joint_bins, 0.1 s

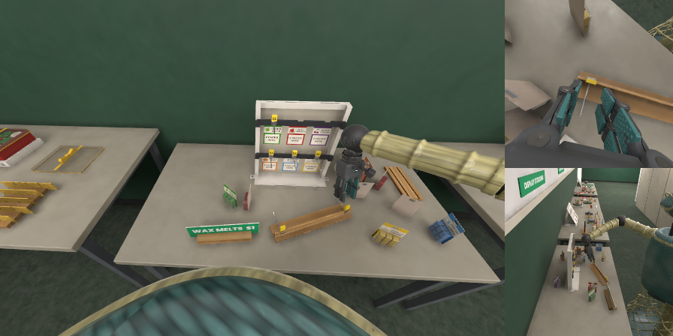R joints 95 23 76 97 -80 -94 -160, 693 -13 103, -19 -23 -95, -79 62 0, 36. Torso joints 560. Base. Head 33 45. Camera 118 44 692, 59 39 -71, 55 -84 0

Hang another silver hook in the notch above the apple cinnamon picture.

127 128 127 129 127 130 128 83 128 128 128 128 128 128
